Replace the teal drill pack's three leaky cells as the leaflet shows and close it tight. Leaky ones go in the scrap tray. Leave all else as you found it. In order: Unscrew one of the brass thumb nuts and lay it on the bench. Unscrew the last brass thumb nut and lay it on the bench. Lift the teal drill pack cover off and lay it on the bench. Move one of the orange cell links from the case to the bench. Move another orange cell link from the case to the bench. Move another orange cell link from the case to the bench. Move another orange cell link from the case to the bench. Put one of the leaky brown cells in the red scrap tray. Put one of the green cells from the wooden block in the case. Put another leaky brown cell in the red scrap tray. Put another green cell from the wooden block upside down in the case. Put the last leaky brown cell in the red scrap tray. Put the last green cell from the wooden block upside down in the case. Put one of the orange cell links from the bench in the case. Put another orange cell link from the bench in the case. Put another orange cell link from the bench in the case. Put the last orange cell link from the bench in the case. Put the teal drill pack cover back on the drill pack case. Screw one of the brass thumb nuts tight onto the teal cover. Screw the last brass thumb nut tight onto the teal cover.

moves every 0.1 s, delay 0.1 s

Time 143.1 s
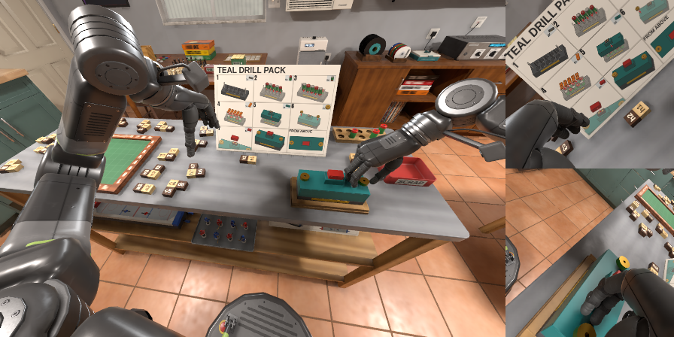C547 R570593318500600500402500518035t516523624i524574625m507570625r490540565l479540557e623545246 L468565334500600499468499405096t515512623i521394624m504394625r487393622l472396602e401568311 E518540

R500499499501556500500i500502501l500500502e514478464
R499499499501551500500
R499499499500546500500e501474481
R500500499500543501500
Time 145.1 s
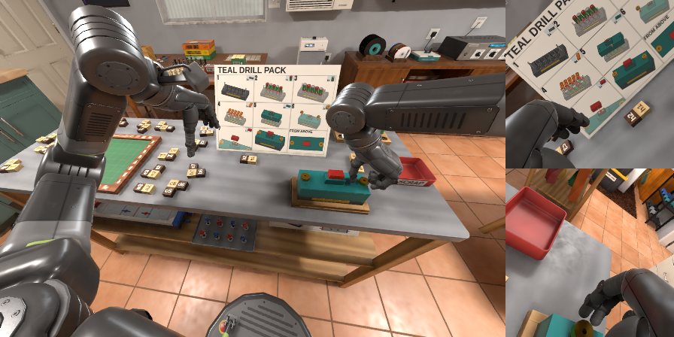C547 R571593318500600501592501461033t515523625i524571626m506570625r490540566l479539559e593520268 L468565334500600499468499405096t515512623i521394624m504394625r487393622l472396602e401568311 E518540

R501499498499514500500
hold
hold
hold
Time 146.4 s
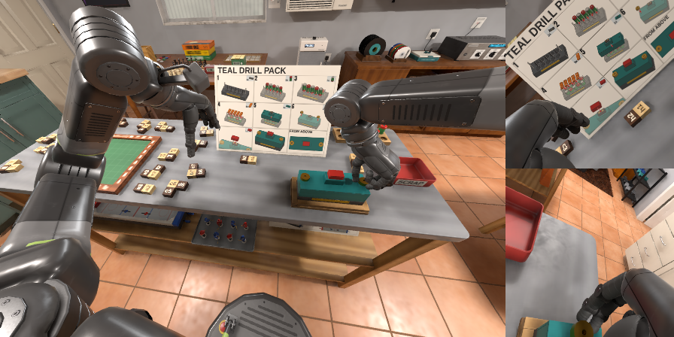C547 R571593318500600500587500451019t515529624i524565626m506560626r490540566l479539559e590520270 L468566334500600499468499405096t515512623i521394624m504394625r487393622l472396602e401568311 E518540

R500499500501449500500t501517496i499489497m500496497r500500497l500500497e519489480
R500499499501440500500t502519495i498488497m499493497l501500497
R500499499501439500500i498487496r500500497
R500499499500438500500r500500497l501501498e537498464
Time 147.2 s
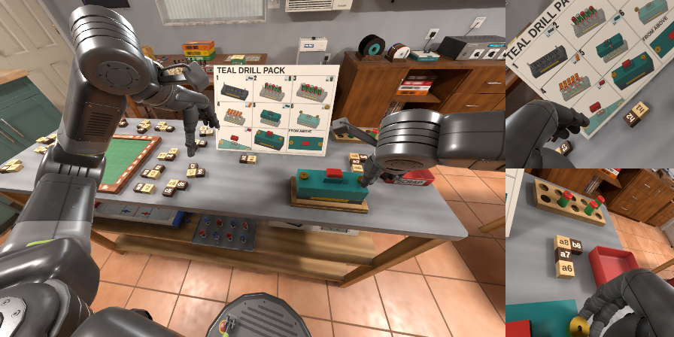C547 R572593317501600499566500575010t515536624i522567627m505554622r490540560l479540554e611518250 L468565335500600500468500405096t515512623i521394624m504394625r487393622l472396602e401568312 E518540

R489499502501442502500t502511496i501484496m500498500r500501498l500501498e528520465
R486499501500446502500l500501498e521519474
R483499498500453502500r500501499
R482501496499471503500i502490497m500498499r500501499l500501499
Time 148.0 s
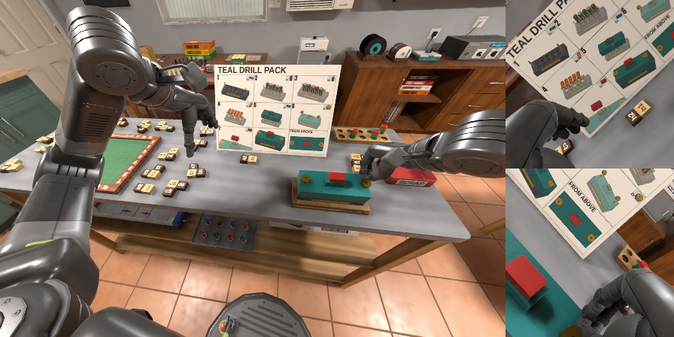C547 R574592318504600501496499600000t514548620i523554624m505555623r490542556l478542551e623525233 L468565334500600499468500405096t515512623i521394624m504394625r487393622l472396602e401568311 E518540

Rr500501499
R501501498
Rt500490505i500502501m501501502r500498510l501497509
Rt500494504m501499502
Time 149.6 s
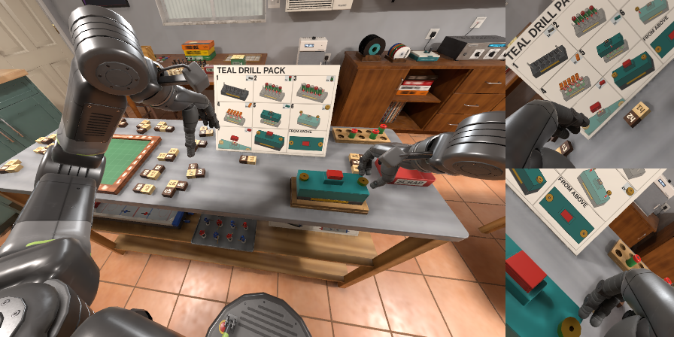C547 R574592319503600502497499600032t515524624i524571625m506571625r490540566l479539559e623526234 L468565334500600500468499405096t515512623i521394624m504394625r487393622l472396602e401568311 E518540

hold
R500499499
hold
hold
R500498499
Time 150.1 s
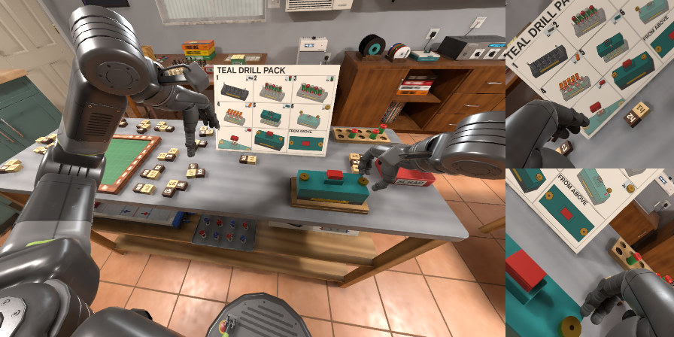C547 R574592318503600501498499600037t515521624i523573625m506572625r490540566l479539560e623525234 L468565334500600499468499405096t515512623i521394624m504394625r487393622l472396602e401568311 E518540

R500497499
R500496499
R500492499
R500485499
R499478499
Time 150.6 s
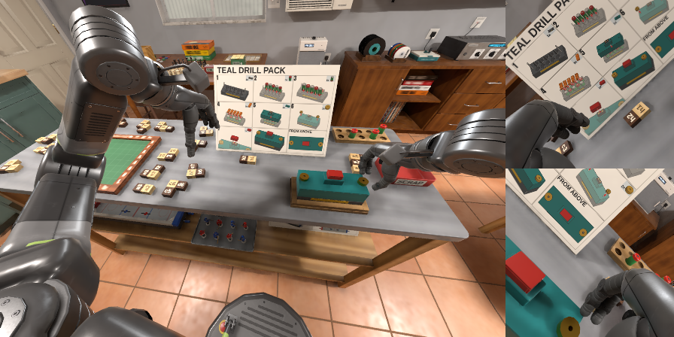C547 R574591318503600501498500600037t515521624i523573625m506572625r490540566l479539560e623525234 L468565334500600499468499405096t515512623i521394624m504394625r487393622l472396602e401568311 E518540

R499474499500501500500
R499478499500506500500
R500485499500514500500e491486504
R499493499500523500500e487483510
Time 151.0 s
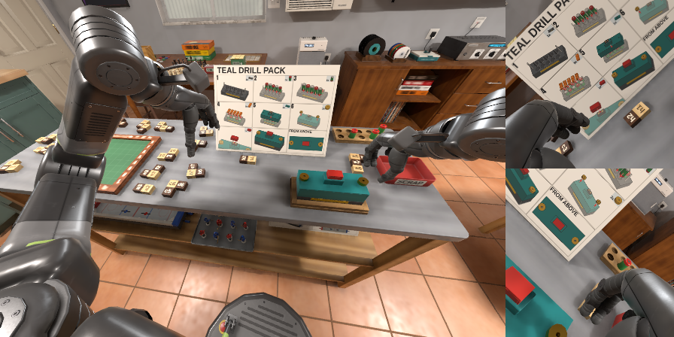C547 R574583318503600501500499600037t515521624i523573625m506572625r490540566l479539560e622522232 L468565334500600499468499405096t515512623i521394624m504394625r487393622l472396602e401568311 E518540

R499495499500530500500e482480515
R499494500500535500500e478479520
R499494499500538500500e474478523
R499494499500540500500e471478525
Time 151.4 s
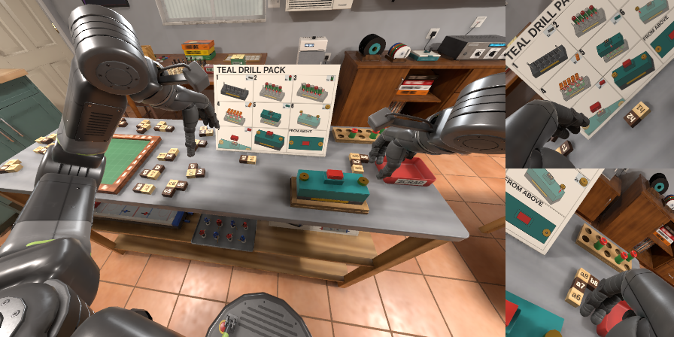C547 R574580318502600499540500591037t515521624i523573625m506572625r490540566l479539560e614513239 L468565334500600499468499405096t515512623i521394624m504394625r487393622l472396602e401568311 E518540

R498495498500540500500e470482526 L500499499
R497496499500540500500e469485527
R496498498500539501500e469489527
R497500498500539500500e470492526
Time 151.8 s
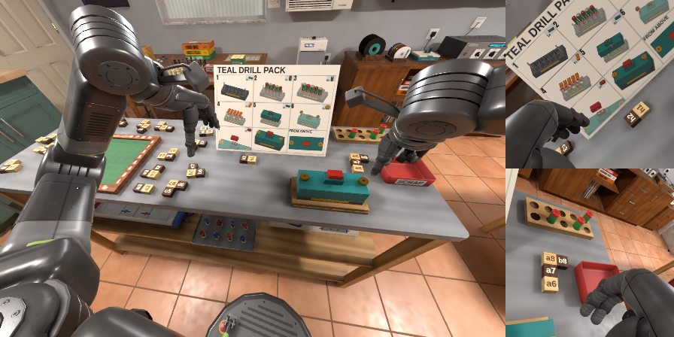C547 R573579318502600499577500564037t515521624i523573625m506572625r490540566l479539560e606508246 L468565334500600499468499405096t515512623i521394624m504394625r487393622l472396602e401568311 E518540

R498502498500539500500
R498503498500540500500
R498503498500540500500e475502523
R499503498500539500500
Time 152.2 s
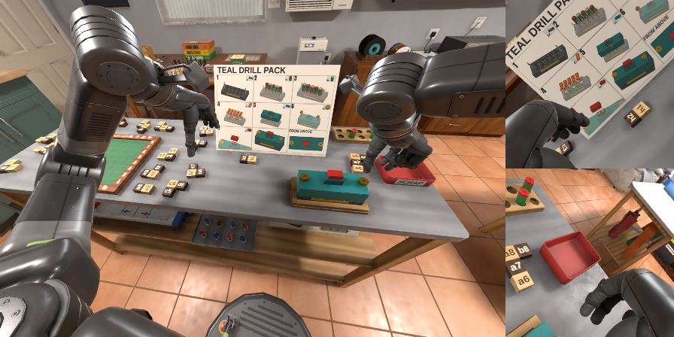C547 R572580318500600498599500511037t515521624i523573625m506572625r490540566l479539560e593507258 L468565334500600499468499405096t515512623i521394624m504394625r487393622l472396602e401568311 E518540

R499504498501538500500
R499504498501536500500
R499504498500532500500
R500503499500525500500
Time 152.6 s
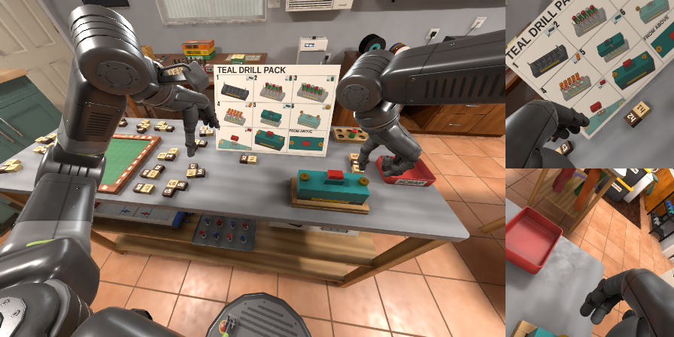C547 R571581317499600499593500463037t515521624i523573625m506572625r490540566l479539560e587510265 L468565334500600499468499405096t515512623i521394624m504394625r487393622l472396602e401568311 E518540

R500502499500518500500
R501501499500511500500
R501500498500505500500
Re496498501
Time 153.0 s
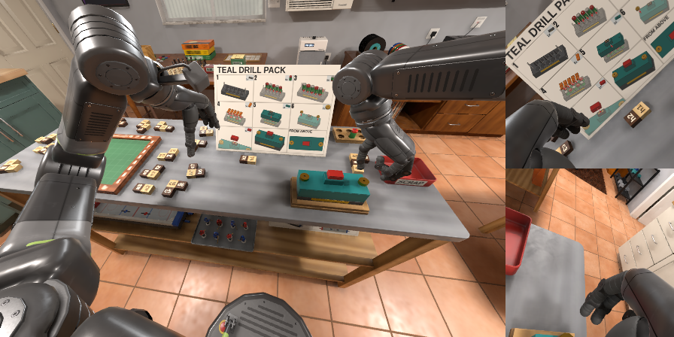C547 R571582317499600499583500444037t515521624i523573625m506572625r490540566l479539560e586512267 L468565334500600499468499405096t515512623i521394624m504394625r487393622l472396602e401568311 E518540

hold
hold
hold
R500506500501500500500t500501500
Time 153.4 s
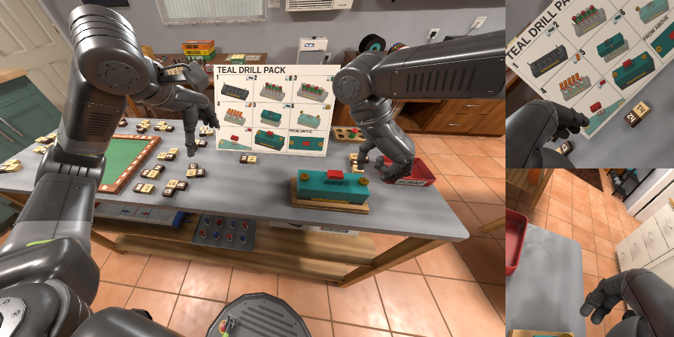C547 R571582317500600499583500444037t515521624i523573625m506572625r490540566l479539560e585511267 L468565334500600499468499405096t515512623i521394624m504394625r487393622l472396602e401568311 E518540

R499513500t500506500i500498500m500497500r500500499l500500499
R499520500t500501500i500499500m500499500r501500500l500501500
R499521499r501500500l500501500
R500519499501499500500m500501500r500500501l500500501
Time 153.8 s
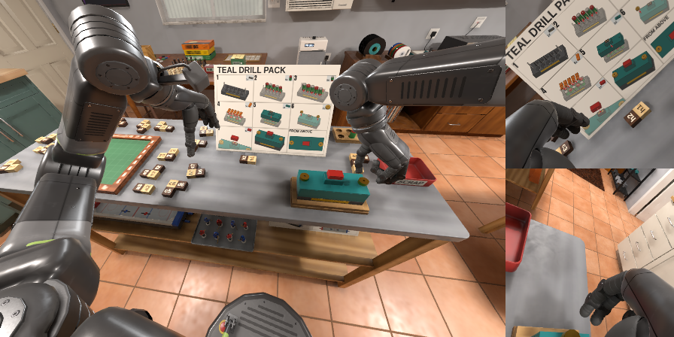C547 R571587318500600500582500443032t515524624i523571625m506571625r490540566l479539559e585513268 L468565334500600499468499405096t515512623i521394624m504394625r487393622l472396602e401568311 E518540

R500515498r499500500
R500508499l500499500
R500503499500500500500
R500500499
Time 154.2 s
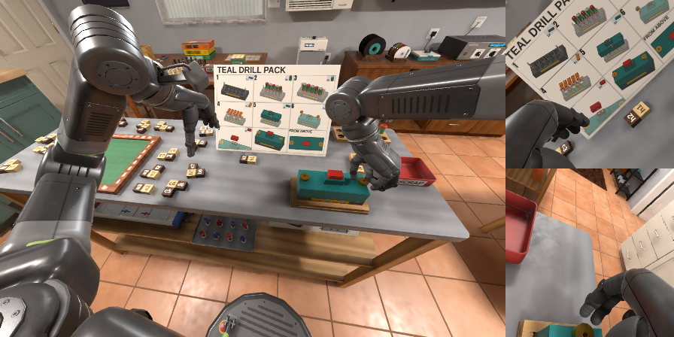C547 R571593318500600500583500444035t515522624i523572625m506572625r490540566l478539560e586516270 L468565334500600499468499405096t515512623i521394624m504394625r487393622l472396602e401568311 E518540

hold
hold
Rt500504500i500496500m500495500
hold
Rt500504500i500496500m500495500
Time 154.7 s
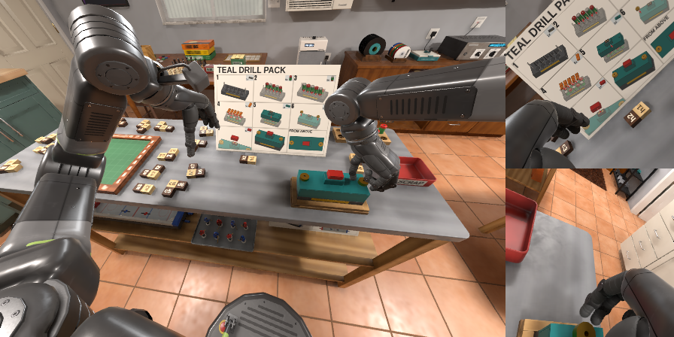C547 R570593318500600500583500444033t515523624i523571625m506571625r490540566l478539560e586516270 L468565334500600499468499405096t515512623i521394624m504394625r487393622l472396602e401568311 E518540

Rt500504500i500496500m500495500
Ri500496500m500495500
Rt500503500i500496500m500495500
Rt500503500i500496500m500495500
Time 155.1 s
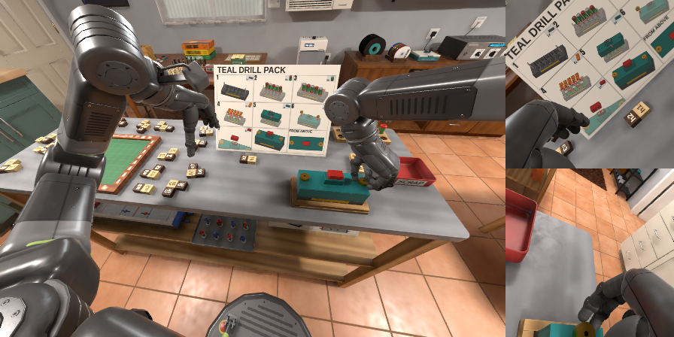C547 R570593318500600500583500444022t515528624i523565625m506564625r490540566l478539560e586516270 L468565334500600499468499405096t515512623i521394624m504394625r487393622l472396602e401568311 E518540

Rt500501500i500496500m500500499
Rt500504499i500499500m500498499
Rt501512496i499496498m500494497r500500498l501501498
Rt501517495i499493497m500491497r500500497
Rt501512497i499494498m500493498l501501497
